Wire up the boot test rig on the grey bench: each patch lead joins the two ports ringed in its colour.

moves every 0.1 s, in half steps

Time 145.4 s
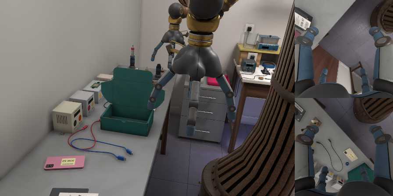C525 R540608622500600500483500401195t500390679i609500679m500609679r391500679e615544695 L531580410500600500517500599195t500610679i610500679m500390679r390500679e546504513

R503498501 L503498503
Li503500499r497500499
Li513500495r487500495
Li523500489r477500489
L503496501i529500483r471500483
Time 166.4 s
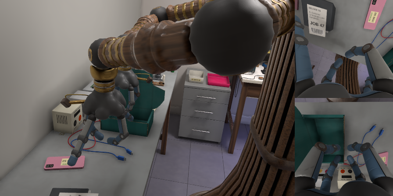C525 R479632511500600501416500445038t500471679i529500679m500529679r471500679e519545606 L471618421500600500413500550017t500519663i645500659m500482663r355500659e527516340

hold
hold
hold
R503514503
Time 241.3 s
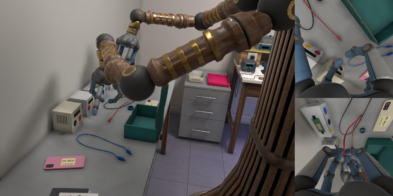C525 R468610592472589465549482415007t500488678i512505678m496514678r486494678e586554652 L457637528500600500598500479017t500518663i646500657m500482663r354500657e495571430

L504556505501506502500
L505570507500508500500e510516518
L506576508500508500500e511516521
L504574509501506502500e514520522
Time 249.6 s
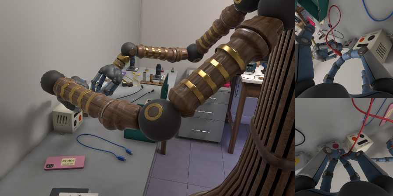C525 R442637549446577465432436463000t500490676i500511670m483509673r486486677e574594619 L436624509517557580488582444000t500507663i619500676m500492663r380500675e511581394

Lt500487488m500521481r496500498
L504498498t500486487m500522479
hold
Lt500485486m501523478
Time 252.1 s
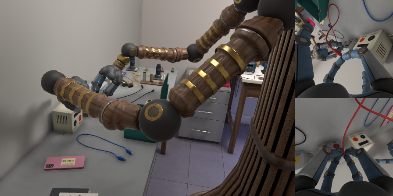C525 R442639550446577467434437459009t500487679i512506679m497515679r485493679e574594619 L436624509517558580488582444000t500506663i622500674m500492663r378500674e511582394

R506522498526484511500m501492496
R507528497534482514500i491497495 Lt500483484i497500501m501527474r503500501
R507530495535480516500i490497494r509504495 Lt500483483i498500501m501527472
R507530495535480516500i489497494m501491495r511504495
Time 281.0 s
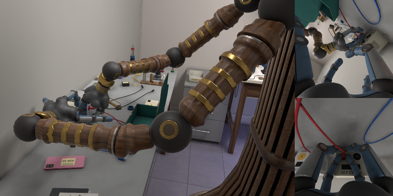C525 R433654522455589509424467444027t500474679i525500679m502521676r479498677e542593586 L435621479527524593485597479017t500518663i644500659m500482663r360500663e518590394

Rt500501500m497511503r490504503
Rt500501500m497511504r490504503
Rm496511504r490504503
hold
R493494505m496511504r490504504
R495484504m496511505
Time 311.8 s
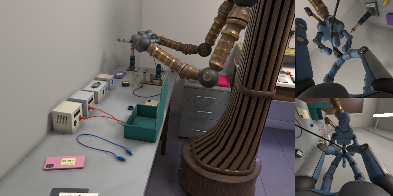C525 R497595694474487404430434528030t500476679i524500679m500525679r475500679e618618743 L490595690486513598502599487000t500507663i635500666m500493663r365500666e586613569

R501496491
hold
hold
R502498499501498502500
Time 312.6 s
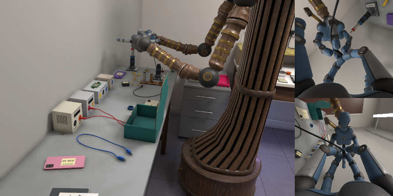C525 R497595693474487404431433528020t500481679i520500679m500520679r479500679e618618742 L490595690486513598502599487000t500507663i636500664m500493663r364500664e586613569

Rt500505500i495500500m500494500r505500500
Rt500506500i495500500m500499500 Li500500501m500507495r500500501
Rt500506500i494500500r505500500 Lt500495496m500508494
Rt500505497i493500497m499491496r506500497
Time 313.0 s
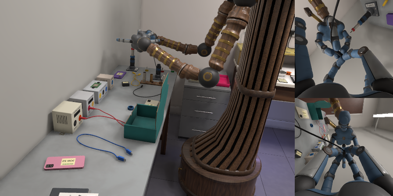C525 R497595693474487404431433528015t500485681i517500680m501520680r482501680e618618743 L489595690486513598502599487000t500507663i637500665m499493663r363500665e586613569

Rt500513492i482500489m499478489r517500490 Lt500494495i497500502m500509493r502500502
Rt500520487i472499482m499468482r527499483 Lt500496497m500506496
Rt500521487i471500481m499468480r528500482 Li499500500m500505497r501500500
Li502500498r498500498
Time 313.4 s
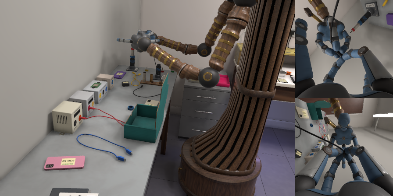C525 R497595693474487404431433528010t500486679i515501679m501516680r485499678e618618742 L490595690486513598502599487000t500507663i634500666m499493663r365500666e586613570

hold
Li503500498m500505496
hold
Lt500497498m500503497
Lt500499499i499500501m500501499
Lt500501500i498500501m500499500r501500500
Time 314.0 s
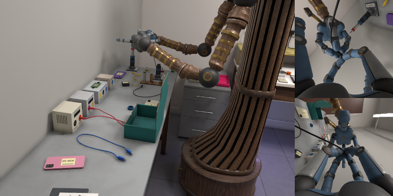C525 R497595693474487404431433528010t500486679i515501679m502516680r485499678e618618742 L490595690486513598502599487000t500507663i637500664m499492663r362500664e586613570

Lt500502500m500499500
Lt500503500m500497500
Lt500503500m500497500r499500500
Lt500507500i503500498m500493500r497500499
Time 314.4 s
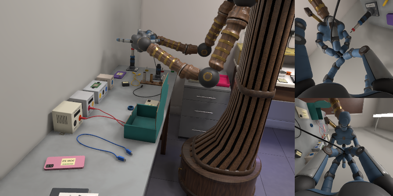C525 R497595693474487404431433528010t500486679i515501679m501516680r485499678e618618742 L490595690486513598502599487001t500511663i636500665m499490663r362500664e586613570

Lt500511500i506500496m500491500r495500497
Rt500517490i476499485m499473484r523501486 Lt500509500i507500495r494500495
Rt500514492i480499488m499477487r519501489 Lt500503500i507500495
Lr496500496
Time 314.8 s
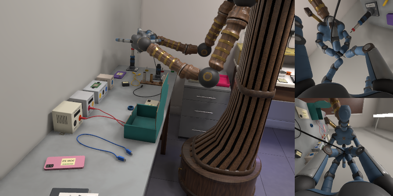C525 R497595693474487404431433528010t500486679i515502679m500516680r484499678e618618742 L490595690486513598502599487018t500520663i644500659m499482663r356500660e586613570

Li503500498
L503498497
L505498485r499500499
L504496474i501500499
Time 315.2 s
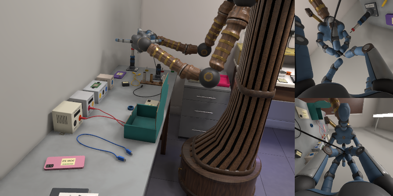C525 R497595693474487404431433528010t500486679i515502679m500516680r484499679e618618743 L490595688486514598502599487017t500519662i644500659m499482663r355500658e587613569

L494494470i502500498
L484494472
L487496484
L496498495
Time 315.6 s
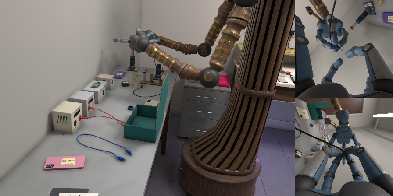C525 R497595693474488404431433528010t500486679i515502679m500516680r484499679e618618743 L487594683486513598502599487017t500519662i644500660m499482663r354500658e586613567

hold
L502498499i503500497
hold
hold
L507494469498502501500
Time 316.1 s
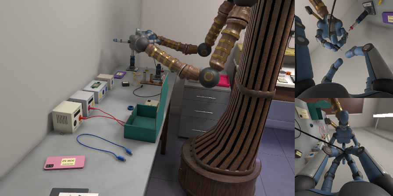C525 R497595693474487404431433528010t500486679i515502679m500516680r484499679e618618742 L487594683486514598502599486017t500519662i644500660m499482663r354500658e586612567

L510492440494506502500
R500494504504502500500 L505496439482518510500
R498490510512504502500 L500500452470532517500
R492488518518504501500 L494502464465538519500
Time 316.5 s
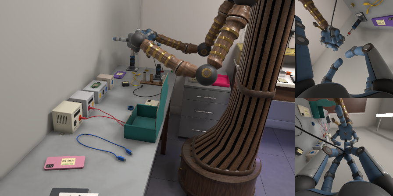C525 R497594694472493404432431525010t500486679i515502679m500516680r484499679e617618743 L488595670500528596490595472017t500519662i644500660m499482663r354500657e579606558

R488484524522506502500e488488533 L492504471463540520500
R490478528527508502500 L493504473461542521500
R490474532529508503500 L495502472457544522500
R488472533532510504500 L495504472454548524500
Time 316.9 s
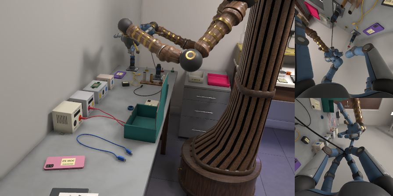C525 R493590701467512407434426514010t500486679i515502679m500516680r484499679e615615750 L486597663522557579462580453017t500519662i644500660m499482663r354500657e556585549

R486472534536510502500 L494506470452552524500
R485472537538510502500 L493506468448554526500
R486474534532510504500 L494510470449552528500e414388527
R490480524525508503500 L501518476452550526500e430404534
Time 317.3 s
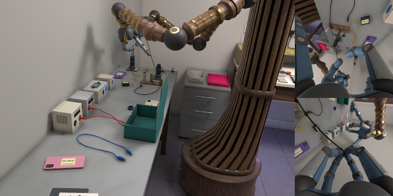C525 R489586708459535415436423500010t500486679i515502679m500516680r484499679e610611759 L485601655532586540429550450017t500519662i644500660m499482663r354500657e536561552

R496486512516504502500 L508530484459546526500
R500492504 L517544493467538525500
L528562504474530522500
L537576515484524518500
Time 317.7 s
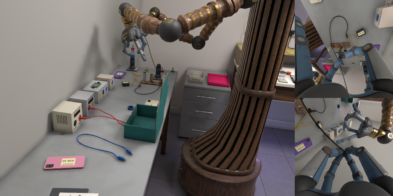C525 R488585710458539418436423496010t500486679i515502679m500516680r484499679e609609761 L488612653524597511410526464017t500519662i644500660m499482663r354500657e529553558

L542584522490518517500e504526516
L544588527494516518500e508530514
L544588527495514515500e511536515
L542588524495514515500e511538517
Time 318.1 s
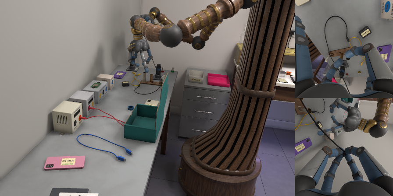C525 R488585710458538418436423497010t500486679i515502679m500516680r484499679e609609761 L497632658513599504404513475017t500519662i644500660m499482663r354500657e531560561

L534582518496510512500
L521576513499506507500e520548518
L510562504e521544515
L504544500
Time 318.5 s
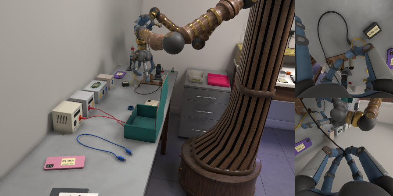C525 R488585710458538418436423497010t500486679i515502679m500516680r484499679e609609761 L501648661509600502403509479017t500519662i644500660m499482663r354500657e535569564

L502526499
L502512499
L502502499
hold
hold
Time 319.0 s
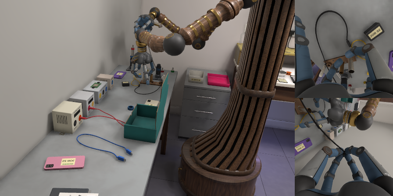C525 R488585710458538418436423497010t500486679i515502679m500516680r484499679e609609761 L500651661509600502403509478017t500519662i644500660m499482663r354500657e536571564

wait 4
L501496497
hold
L502498499
hold
L500500500
L496506495499504503500
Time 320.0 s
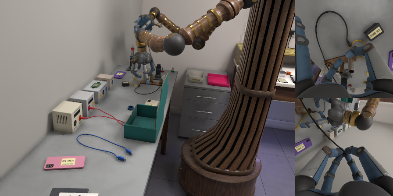C525 R488585710458538418436423497010t500486679i515502679m500516680r484499679e609609761 L500651661509600502403509478017t500519662i644500660m499482663r354500657e536571564

L491514489500506506500
L481524480499508509500
L474534474498510512500
L479536481498510510500
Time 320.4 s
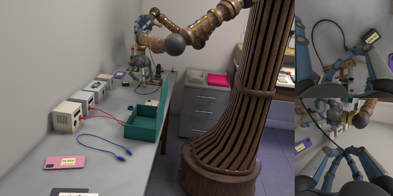C525 R488585710458538418436423497010t500486679i515502679m500516680r484499679e609609761 L496656657503600501401503485017t500519662i644500660m499482663r354500657e537571563

L490536487499506507500
L496536495
L499534498
L502526499
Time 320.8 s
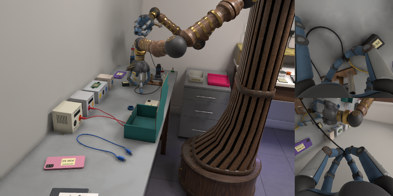C525 R488585710458538418436423497010t500486679i515502679m500516680r484499679e609609761 L494665655500600500401500487017t500519662i644500660m499482663r354500657e539574563

L504516498
L502506499
L502500499
Lm501500500
hold
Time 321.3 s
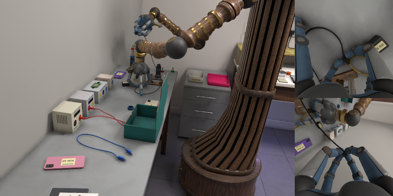C525 R488585710458538418436423497010t500486679i515502679m500516680r484499679e609609761 L494667655500600500401500487017t500519662i644500660m500482663r354500657e539575564

Lt500498500i502500498m500502500
Lt500495500m500505500
hold
Lt500495500i503500497m500505500
Lt500498499i503500497m500503498r501500501
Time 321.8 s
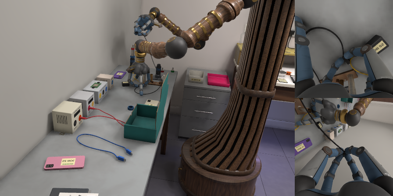C525 R488585710458538418436423497010t500486679i515502679m500516680r484499679e609609761 L494667655500600500401500487008t500514663i642500661m500486663r354500657e539575564

Lt500494496i500500499m500509494r504500504
Lt500493495i496500503m500511492r508500506
Lt500497498i493500506m500506497r508500506
Lt500497498i493500506m500505497r508500506
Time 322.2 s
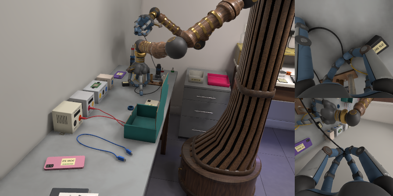C525 R488585709458538418436423497010t500486679i515502679m500516680r484499679e609609761 L494667655500600500401500487003t500512662i638500664m500489661r361500663e539574564

Li493500505m500506497r508500506
Lt500496497i492500506m500507495r508500505
Lr508500505
Lt500495497r508500505
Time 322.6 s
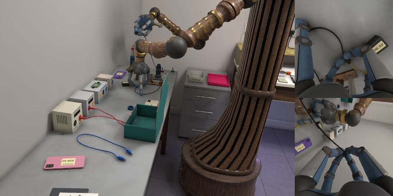C525 R488585709458538418436423497010t500486679i515502679m500516680r484499679e609609761 L494666655500600500401500487003t500512662i636500666m500489662r366500666e539574564

L501494497r508500505
L501486493i493500505r508500505
R502498488 L499476487t500496497m500506496r508500505
R503498475 L495470478500502500500r508500504
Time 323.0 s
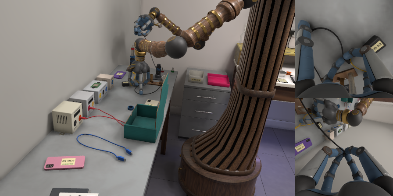C525 R488585709458538418436423497010t500486679i515502679m500516680r484499679e609609761 L494664654500600500401500487003t500512662i630500671m500489662r373500671e539573562

R501498461 L487478458500508500500t500497498r508500504
R499498451 L479490439500514500500m501505497r507500504e504478462
R497498447 L475496428500516500500e505476459
R497498447 L474498426500514500500r504500502e509480459
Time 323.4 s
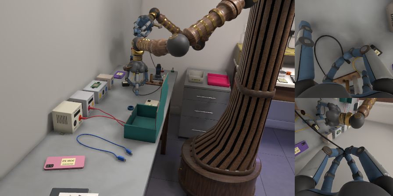C525 R488585699459538418436423496010t500486679i515502679m500516680r484499679e607610758 L489661642500600500400500496004t500512662i629500671m500489662r381500675e540569553

R498498449 L475498428500514500500i501500499m500504497r501500501
R500498448 L476500432499516498500i502500499r499500499
R500498448 L478502438500514500500i503500498r496500498
R499498451 L482506447500510500500t500498499i501500499m500504498r495500498
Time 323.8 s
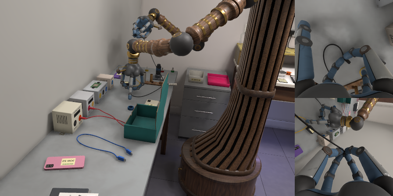C525 R487585687459539418436423496010t500486679i515502679m500516680r484499679e606610754 L483661627500600500400500508004t500512662i631500670m500488662r381500675e543565545

R501500461e492498497 L491516467i502500499r495500498
R502500473 L498524484i502500498
R502498488 L502522495i501500499m500503498r496500498
L501514497i502500499r495500497
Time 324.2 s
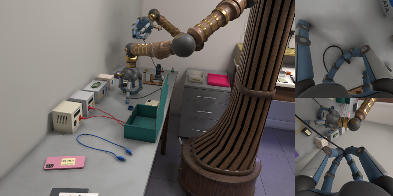C525 R486585680458539418436423496010t500486679i515502679m500516680r484499679e604610753 L482665622501600501400501510004t500512663i632500669m500488663r375500673e545566543

Li499500500r495500497
L503508501t500498499i501500499m500502499r494501496
Li503500498r493501495
Lr492501495
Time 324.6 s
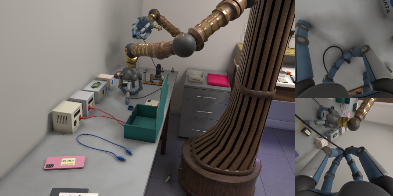C525 R486585680458538418436423497010t500486679i515502679m500516680r484499679e604610753 L482666621500600500400500510004t500512663i632500668m500488663r373499671e545566543

Li504500497r491501495
Lt500499499i505501496r490501494
Li507501495m500502499r489501493
L503506501i507500495r493500494
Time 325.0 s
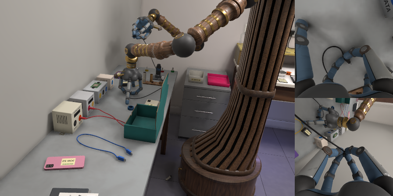C525 R486585681458538418436423497010t500486679i515502679m500516680r484499679e604610753 L482666622500600500400500510005t500512663i634500667m500488663r364500666e544567544

Li506500495
Li505500496m501501499r496500496
Li504500497
Li503500498r494500495
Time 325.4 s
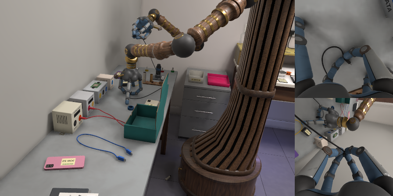C525 R486585681458538418436423497010t500486679i515502679m500516680r484499679e604610753 L482667621500600500400500509005t500512663i641500662m500488663r362500664e545567544

Li501500499
Lm500502499
L504490500t500498499r497500497
L508476499500496500500i498500501r498500498
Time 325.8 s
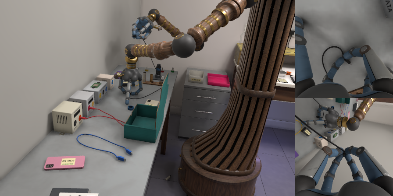C525 R486585680458538418436423497010t500486679i515502679m500516680r484499679e604610753 L482666621501600500400500509005t500512663i641500661m500488663r360500663e545567543

L511460495500490500500i498500502
L515450494500484500500t500499499
R502492499 L519456499500472500500
R501484497 L521470504500456500500i500501500e508506494
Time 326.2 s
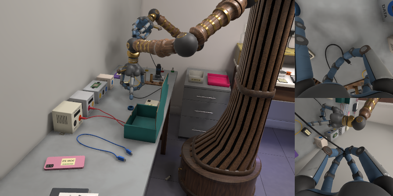C525 R486584680458538418436423497010t500486679i515502679m500516680r484499679e604610753 L485657620500600500400500496005t500512663i640500663m500487663r361500664e547565539

R501474493 L525486507500442500500i502500498
R500464489 L527496508500434500500r495500496
R499460487 L530500509499430498500
R501458487 L529500512499426498500
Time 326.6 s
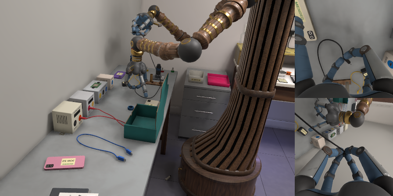C525 R485578678458539418436423496010t500486679i515502679m500516680r484499679e600608755 L490655622500600500414500449005t500512663i642500661m500487663r359500662e552572539

R502458488 L529502512500426500500
R502460488 L529502512500428500500r499500499
R502464488 L528500510500428500500
R501474491 L531500511499428498500i501500499e527542519
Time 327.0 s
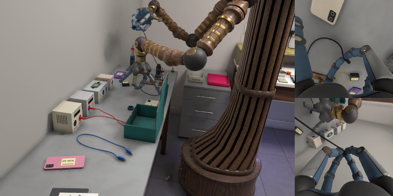C525 R485569675459539418436423496010t500486679i515502679m500516680r484499679e595604757 L496656624500600501455500411005t500512663i642500661m500487663r358500661e560583541

R501484497 L528506510499432498500
L524514510498442501500
L518528508498458501500
L513544505500474500500
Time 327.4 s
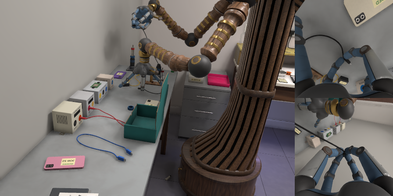C525 R485567674458538418436423496010t500486679i515502679m500516680r484499679e593603757 L501660626500600500498500400005t500512663i643500660m500487663r359500662e567592545

L508542503500488500500
L504530500
L502514499500500500500
hold
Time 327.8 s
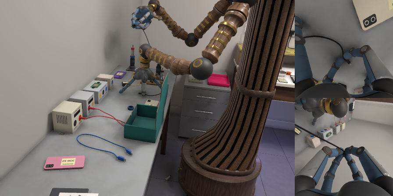C525 R485567675458538418436423497010t500486679i515502679m500516680r484499679e594603757 L502667626500600500504500400005t500512663i643500660m500488663r359500662e570595547

L503498501
hold
hold
hold
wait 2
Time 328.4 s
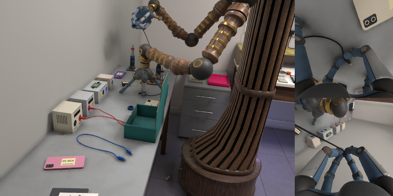C525 R485567675458538418436423497010t500486679i515502679m500516680r484499679e594603757 L502667626500600500504500400005t500512663i643500660m500488663r359500662e570595547

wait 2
Lt500500499m500501499r496500497
Lt500502500i502500499m500498500r496500496
Lt500505500i503500498m500495500
Lt500505500m500494500
